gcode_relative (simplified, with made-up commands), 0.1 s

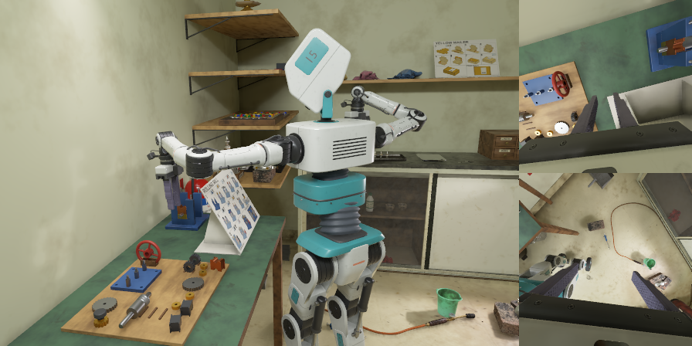R 300 -400 339, 0 0 -100, 0 -100 0, 128. L 316 559 195, -5 -3 -100, 67 -75 -1, 38. Base. Camera -1046 962 659, 84 -49 -24, -51 -86 -2

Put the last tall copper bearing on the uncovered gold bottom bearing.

T2 G91 G1 X-26.1 Y7.7 Z-1.0 A-0.3 B0.5 C-0.7 S40.8
